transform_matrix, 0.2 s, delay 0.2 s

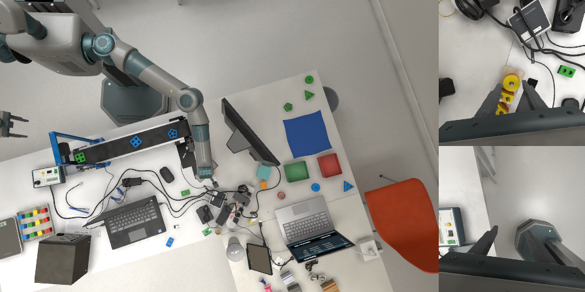R 399 -351 148, 0 -1 -100, -100 -3 0, 78. L 605 678 68, 1 -1 -100, 71 -70 2, 58. Base. Camera 578 756 1462, -9 -1 -100, -3 100 -1
right matrix: 0.028 -1.000 -0.004 0.399 -1.000 -0.028 -0.006 -0.351 0.006 0.004 -1.000 0.148; gripper: 0.078
left matrix: 0.704 0.710 0.012 0.605 0.710 -0.704 -0.014 0.678 -0.002 0.018 -1.000 0.068; gripper: 0.058
base: 0.000 0.000 0.000

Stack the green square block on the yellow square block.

right matrix: -0.286 -0.958 -0.011 0.419 -0.958 0.287 -0.031 -0.314 0.033 0.002 -0.999 0.150
left matrix: 0.677 0.736 0.006 0.605 0.736 -0.677 -0.014 0.643 -0.006 0.014 -1.000 0.169; gripper: 0.084
